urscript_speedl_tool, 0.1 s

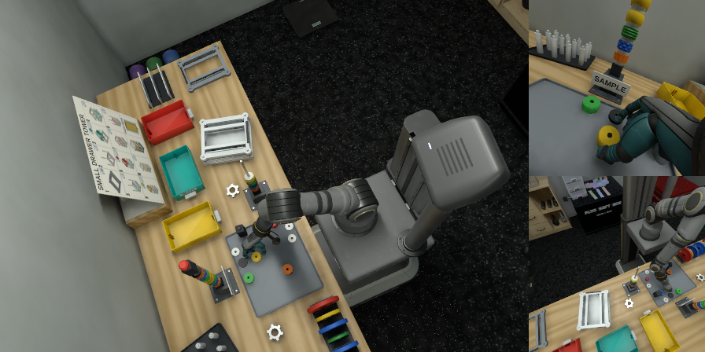R -269 1489 297, 10 91 -40, -97 0 -24, 30, tips 13 10 105, 13 68 105, 6 37 62. Base. Camera 2268, -15 92 37, 99 16 0

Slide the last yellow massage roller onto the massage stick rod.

speedl(in_tool([-0.018, 0.007, 0.043, 0.00, 0.00, 0.00]), a=5)
rq_move(161)
set_thumb([0.000, 0.000, 0.000])
set_index([0.000, 0.000, 0.000])
set_middle([0.000, 0.000, 0.000])
set_base([0.000, 0.000, 0.00])
